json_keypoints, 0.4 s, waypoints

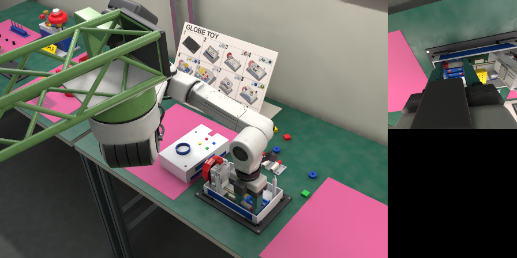R 625 -44 51, 1 0 -100, -16 99 0, 49. Base. Camera 25 -686 1068, 43 64 -64, 78 -62 -8
{"arm": {"points": [624.4, -44.5, 170.5, 630.6, -78.6, 50.5, 619.6, -10.1, 50.6]}, "base": [0.0, 0.0, 0.000]}

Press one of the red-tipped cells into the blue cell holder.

{"arm": {"points": [626.5, -44.2, 167.3, 631.8, -76.6, 47.4, 620.8, -12.7, 47.1]}}
